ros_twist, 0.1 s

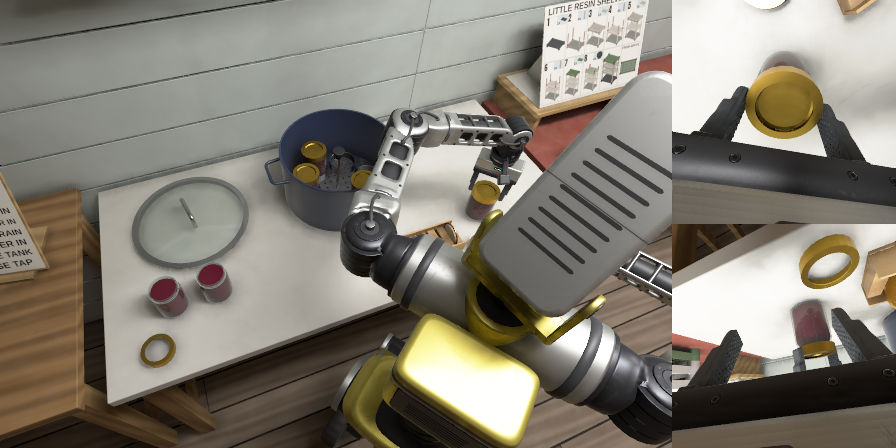R 460 -24 102, 46 44 -77, -69 72 0, 96. L 545 108 102, 0 0 -100, -10 99 0, 73. Base. Camera -290 72 931, 49 31 -81, 55 -83 2

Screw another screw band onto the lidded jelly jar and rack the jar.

right_twist: {linear: {x: 0.000, y: 0.000, z: 0.000}, angular: {x: 0.00, y: 0.00, z: 0.00}}
right_gripper: {position: 0.096}
left_twist: {linear: {x: 0.005, y: -0.001, z: -0.002}, angular: {x: 0.02, y: 0.03, z: -1.54}}
left_gripper: {position: 0.064}
cmd_vel: {linear: {x: 0.000, y: 0.000}, angular: {z: 0.00}}
